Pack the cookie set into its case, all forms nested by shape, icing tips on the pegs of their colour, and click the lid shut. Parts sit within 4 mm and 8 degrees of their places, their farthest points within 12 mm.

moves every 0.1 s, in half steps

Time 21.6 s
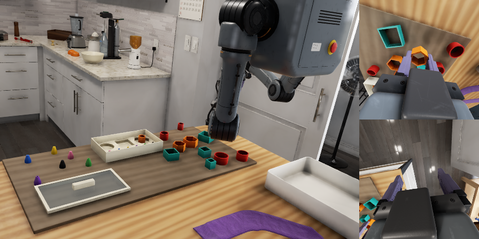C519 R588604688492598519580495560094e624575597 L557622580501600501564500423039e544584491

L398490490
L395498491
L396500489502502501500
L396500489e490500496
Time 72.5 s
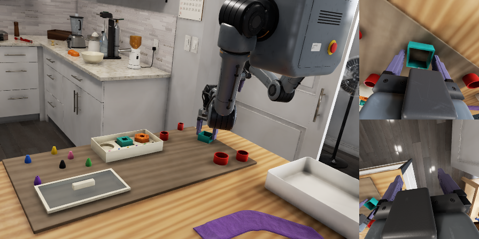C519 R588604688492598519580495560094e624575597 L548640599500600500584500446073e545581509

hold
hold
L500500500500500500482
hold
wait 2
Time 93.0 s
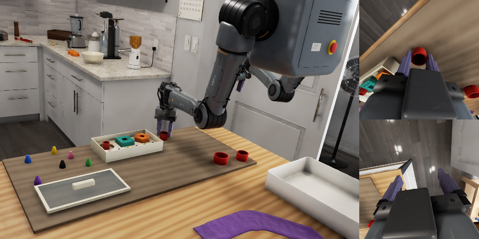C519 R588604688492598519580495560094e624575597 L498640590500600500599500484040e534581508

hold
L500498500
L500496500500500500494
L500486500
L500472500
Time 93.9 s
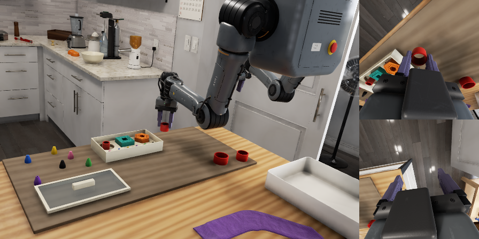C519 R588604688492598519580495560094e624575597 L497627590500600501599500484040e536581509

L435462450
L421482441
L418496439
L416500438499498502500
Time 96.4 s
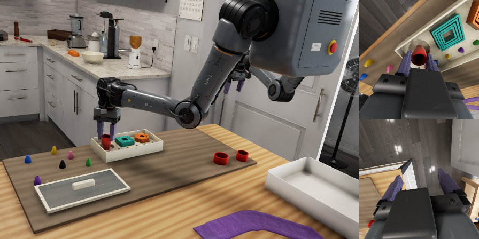C519 R588604688492598519580495560094e624575597 L440632547500600500599500485040e518579503

L501532503
L499526502
L500518500
L500510500
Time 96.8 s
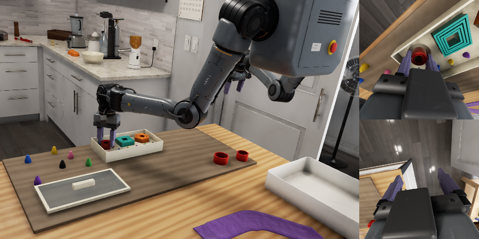C519 R588604688492598519580495560094e624575597 L440638547500600500599500485040e517579502

hold
hold
L500502500500500500523
hold
hold
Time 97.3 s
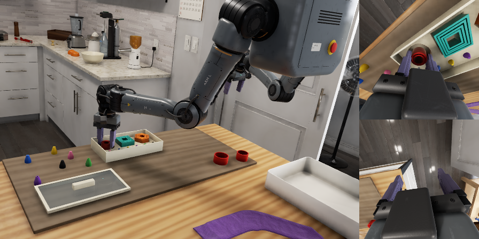C519 R588604688492598519580495560094e624575597 L440638547500600500599500485040e517579502

hold
hold
hold
L500496500
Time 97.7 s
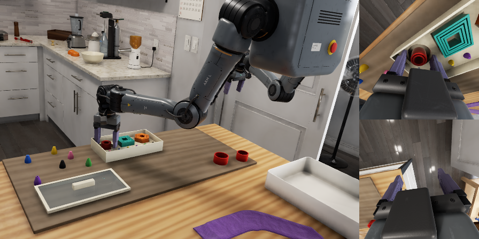C519 R588604688492598519580495560094e624575597 L440639547500600500599500485063e517579501

L500494500
L500482500
L500462500
L520450503
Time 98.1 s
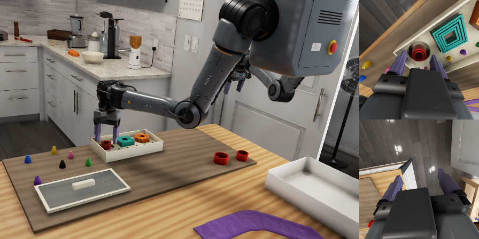C519 R588604688492598519580495560094e624575597 L440632547499600500599501485063e518579502

L555452506
L587468505
L603488505
L605498506
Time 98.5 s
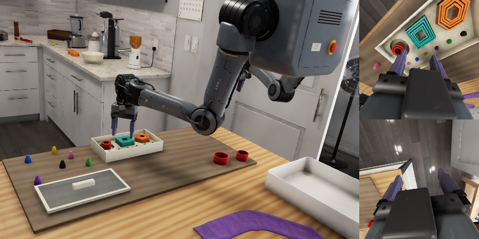C519 R588604688492598519580495560094e624575597 L459627548499600500599501485063e532582501

L605502506
L603502508
L605502509e564502455
L606500508
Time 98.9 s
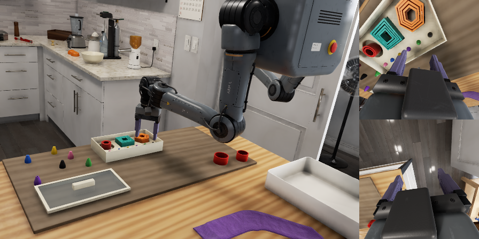C519 R588604688492598519580495560094e624575597 L482627550499600500599501485063e547584492

L605502506
L603502508
L603500508
L603500508
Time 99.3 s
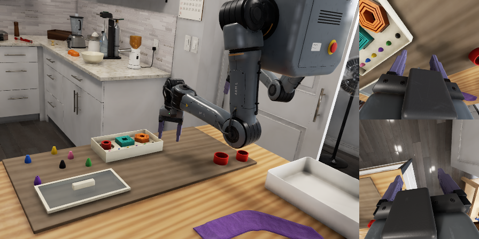C519 R588604688492598519580495560094e624575597 L506627551499600500599501485063e557583480

L602502507
L602502507
L603500508
L605500506
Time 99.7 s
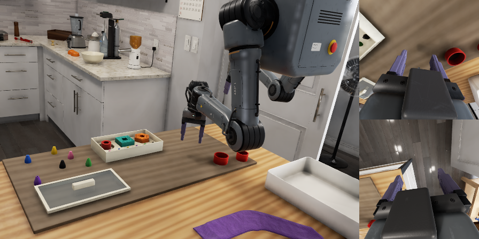C519 R588604688492598519580495560094e624575597 L529627553499600500599501485063e556581469

L603500508
L603502508
L602502510
L601502509
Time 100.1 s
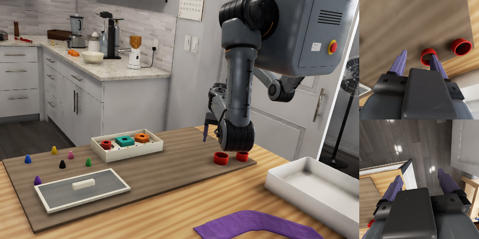C519 R588604688492598519580495560094e624575597 L552627554499600500599501485063e549581465

L601500509
L602502510
L602504510
L591510510
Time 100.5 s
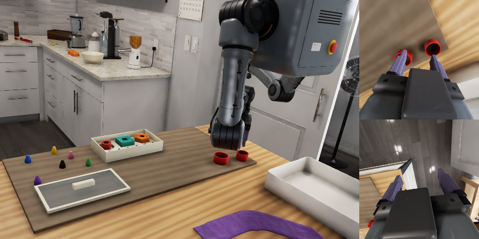C519 R588604688492598519580495560094e624575597 L575627556499600500599501485063e544582471

L568520507
L542524505
L517524503
L502516501
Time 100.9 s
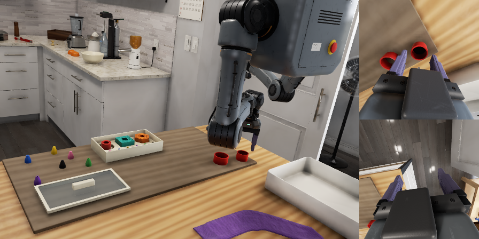C519 R588604688492598519580495560094e624575597 L583632557499600500599501485063e543583476

L498506499
L500502500
hold
hold
L500520500
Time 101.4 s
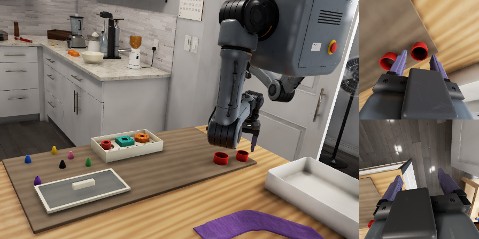C519 R588604688492598519580495560094e624575597 L583633556500600500599500485063e543583476

L501538498
L501534498
L500522500501500498500
L499512502
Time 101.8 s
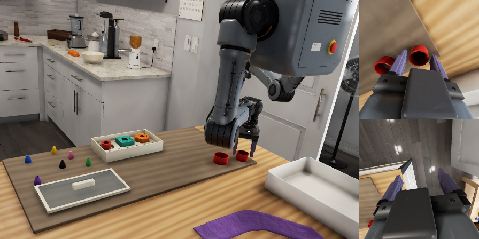C519 R588604688492598519580495560094e624575597 L583639556500600500599500485063e541583477

L498504499
hold
hold
L500500500500500500482
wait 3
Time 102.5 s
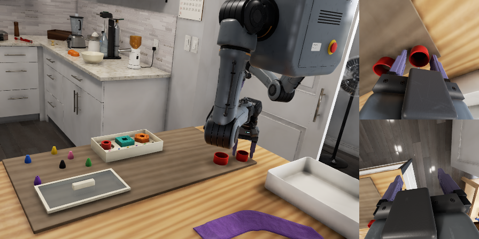C519 R588604688492598519580495560094e624575597 L583640556500600500599500485063e541583477

hold
hold
hold
L500496500500500500494
L502488501
